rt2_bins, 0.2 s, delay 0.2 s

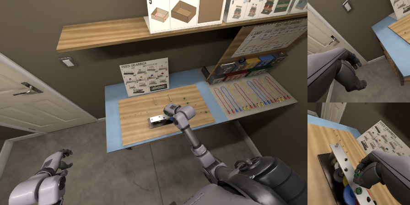R 421 -272 123, 3 -1 -100, 96 26 3, 7, tips 15 35 124, 22 59 125, 5 55 125, -12 43 56, -28 40 51. L 440 389 206, 0 0 -100, -100 0 0, 44, tips 15 -18 124, 23 -76 126, 5 -76 125, -13 -76 122, -34 -77 109. Base. Head -29 62. Camera 216 -32 871, 41 -23 -88, -49 -87 0

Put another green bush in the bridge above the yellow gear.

0 128 128 129 128 128 128 228 128 128 128 128 128 128 128 128 128 128 128 128 128 128 128 128 128 128 128 128 128 138 128 128 128 128 128 128 128 128 128 128 128 128 128 128 128 128 128 128 128 128
